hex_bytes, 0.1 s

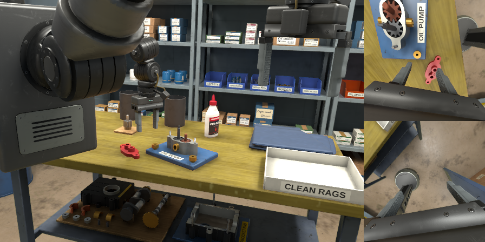R 191 75 501, 0 100 0, 71 0 -71, 110. L -120 342 1090, 0 100 0, -76 0 -64, 62. Camera 1422, 1 28 96, 100 -3 0

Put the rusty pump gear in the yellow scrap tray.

8008008008008008000008C17587A27FB7FD7AA6FA
